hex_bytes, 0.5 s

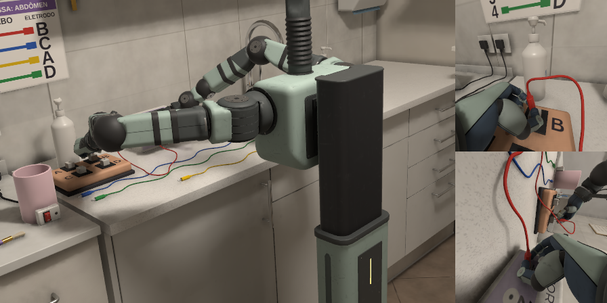R -313 576 1821, -51 70 50, -70 0 -72, 2, tips 18 28 90, 16 47 91, 5 38 52, -9 36 47. L -467 547 1662, 7 69 72, 99 6 -16, 0, tips 17 -30 89, 16 -47 90, 5 -38 53, -8 -37 47. Base. Camera 614, -3 33 94, 100 8 0

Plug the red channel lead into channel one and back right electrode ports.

8018017FA800800800FFD8008008008008008008008008008008008007DD804824800800800FFF800800800800800800800800800800800800800800800
